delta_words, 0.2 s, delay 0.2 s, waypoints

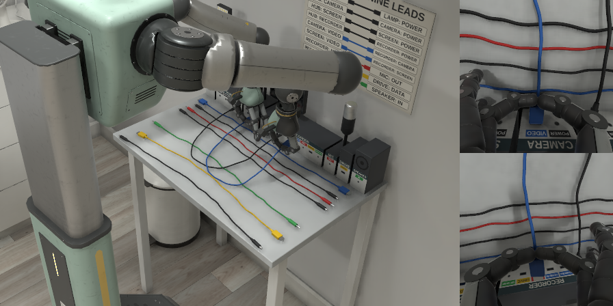R 178 1080 1433, 0 99 16, -66 -12 74, 0, tips 0 -10 129, 23 78 144, 0 6 131, -23 79 145. L 77 1126 1635, -7 100 -2, -66 -4 75, 0, tips 0 10 130, 23 -78 145, 0 -6 132, -23 -78 145. Base. Camera 1156, 1 61 79, 100 -2 0

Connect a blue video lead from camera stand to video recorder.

R left 14 down 2 near 14 tipaway 0t500506496i500501500m500490494r500500500 L left 13 down 2 near 14 tipaway 0 open 1t500487491i500501500m500521485r500500500 B520500501
